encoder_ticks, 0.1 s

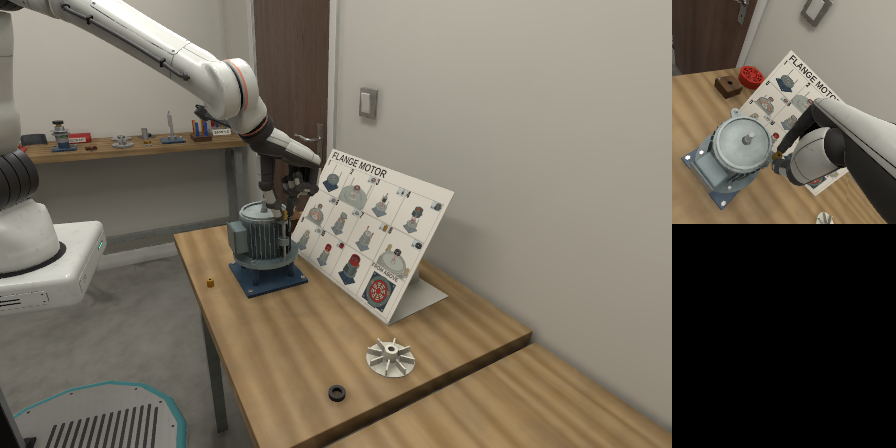R joints 25 11 106 28 55 -95, 611 -119 196, 1 1 -100, 86 50 1, 3, tips 21 49 177, 23 81 179, 9 63 99, -14 58 88, -31 58 79. Torso joints 504. Base. Camera 459 -889 512, 30 86 -41, 95 -32 3
2332,2178,3259,2370,2678,962,3,21,49,177,23,81,179,9,63,99,-14,58,88,-31,58,79,504,0,0,2048

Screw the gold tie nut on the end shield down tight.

2331,2177,3260,2370,2678,963,9,22,45,177,23,86,178,9,63,99,-14,58,88,-30,58,79,504,0,0,2048
